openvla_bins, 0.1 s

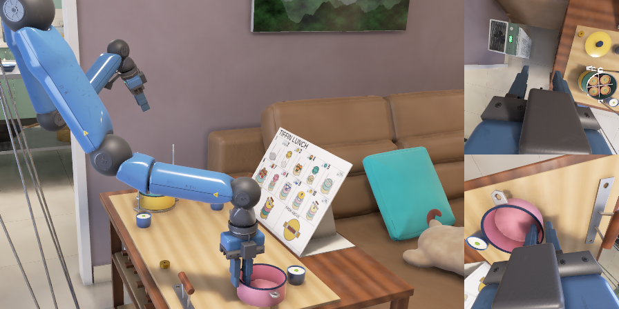R 21 300 1278, -3 95 31, -92 9 -38, 19. L -324 -184 1939, 28 77 58, 41 45 -79, 51. Base. Camera 1539, 3 -95 -31

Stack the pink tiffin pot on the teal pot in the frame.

128 130 129 128 128 128 50 128 128 128 128 128 128 138 128 128 128
